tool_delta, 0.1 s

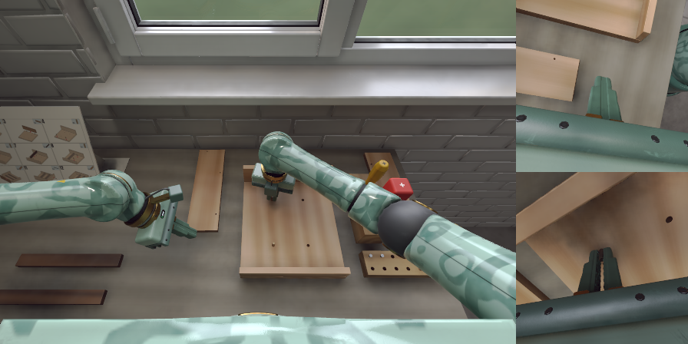R 42 622 348, 0 100 0, 97 0 -25, 6. L -162 549 207, 49 87 -1, 0 0 -100, 0. Base. Head 0 55. Camera 664, 0 82 57, 100 0 0

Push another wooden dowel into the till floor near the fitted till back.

R499500511500500500494 L500500500 B500500500 E500500
